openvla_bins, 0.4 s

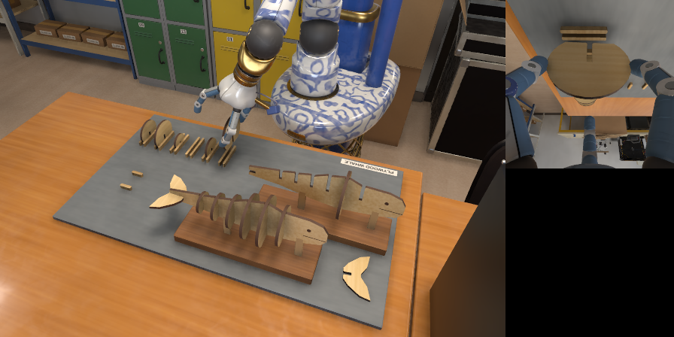R -74 -111 950, -39 58 72, -73 29 -62, 111, tips 0 -62 147, 50 32 148, -59 34 147. Base. Camera 686, -1 -74 -67

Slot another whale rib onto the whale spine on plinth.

171 129 70 129 126 130 172 128 128 128 128 128 128 128 128 128 128 128 128
